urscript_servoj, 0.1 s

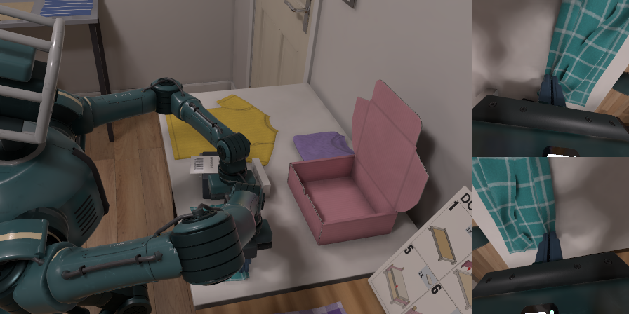R joints 117 20 -129 102 -68 59 -23, 442 -92 14, 0 -1 -100, 100 -1 0, 2. L joints 83 28 -86 98 85 -91 -20, 452 80 14, -1 0 -100, -100 0 1, 2. Torso joints 252. Base. Camera 249 -710 830, 20 76 -61, 97 -23 3
servoj([2.0388, 0.3506, -2.2522, 1.7720, -1.1872, 1.0380, -0.4029]) # right
rq_move(251) # right
servoj([1.4551, 0.4834, -1.5056, 1.7029, 1.4851, -1.5956, -0.3559]) # left
rq_move(251) # left
set_torso([0.252])
set_base([0.000, 0.000, 0.0000])

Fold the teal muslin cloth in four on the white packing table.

servoj([2.0542, 0.3591, -2.2421, 1.7775, -1.1754, 1.0551, -0.4087]) # right
rq_move(255) # right
servoj([1.4673, 0.4861, -1.4946, 1.7110, 1.4984, -1.6097, -0.3509]) # left
rq_move(255) # left
set_base([0.000, 0.000, 0.0001])
